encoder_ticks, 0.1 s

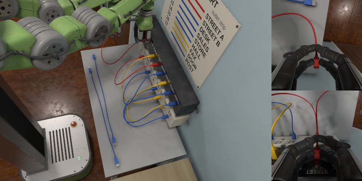R joints -34 55 8 33 140 118 85, 581 146 237, -1 -1 -100, 1 100 -1, 0, tips 19 -2 146, 18 7 146, -18 12 146, -18 -11 146. L joints 18 -8 56 47 38 -116 -64, 491 332 124, 0 1 -100, -8 100 1, 0, tips 19 2 146, 18 -7 146, -18 -12 145, -18 11 146. Torso joints 804. Base. Camera 280 -530 925, 23 49 -84, 95 -29 10
1656,2671,2135,2421,3639,3395,3017,0,19,-2,146,18,7,146,-18,12,146,-18,-11,146,2248,1952,2683,2587,2479,730,1315,0,19,2,146,18,-7,146,-18,-12,145,-18,11,146,804,0,0,2048

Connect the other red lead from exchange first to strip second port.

1660,2703,2110,2401,3653,3364,3029,0,18,29,123,18,-36,113,-18,-31,115,-18,31,115,2248,1957,2680,2584,2478,731,1314,0,19,-29,123,18,36,112,-18,30,115,-18,-32,115,804,0,0,2048
